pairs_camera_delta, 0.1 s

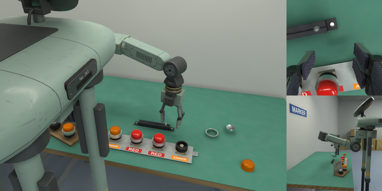R 118 104 1035, 0 85 52, 90 23 -37, 61. Base. Camera 716, 1 -85 -52

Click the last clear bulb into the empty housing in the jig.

position x=-13 y=-15 z=+33 rotation rx=+0.5 ry=-8.6 rz=-5.1 | base forward=+0 left=+0 turn_left=+0.0
